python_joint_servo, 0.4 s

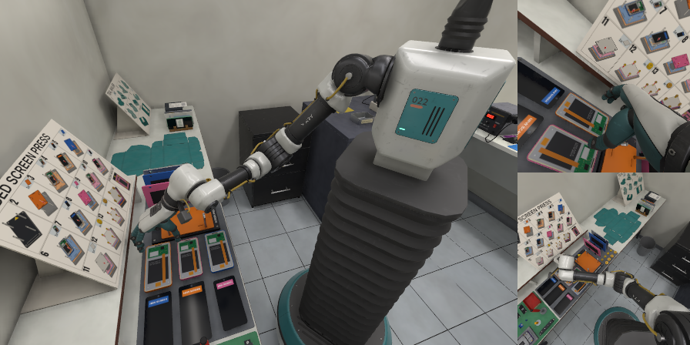R joints 10 33 87 9 -66 39, 483 -499 110, 2 -1 -100, 80 -60 2, 84, tips 15 -3 124, 24 96 125, 6 97 125, -10 40 66, -22 39 59. Torso joints 445. Base. Camera 692 -21 702, -67 -45 -60, -57 82 3
arm.servo_j([0.179, 0.570, 1.515, 0.163, -1.160, 0.674])
arm.gripper.move(0.084)
arm.move_thumb(0.015, -0.003, 0.124)
arm.move_index(0.024, 0.096, 0.125)
arm.move_middle(0.006, 0.097, 0.125)
arm.move_ring(-0.010, 0.040, 0.066)
arm.move_little(-0.022, 0.039, 0.059)
torso.move(0.445)
base.move(0.000, 0.000, 0.000)

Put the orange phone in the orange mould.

arm.servo_j([0.199, 0.535, 1.454, 0.134, -1.118, 0.658])
arm.move_index(0.024, 0.097, 0.125)
arm.move_little(-0.021, 0.039, 0.059)
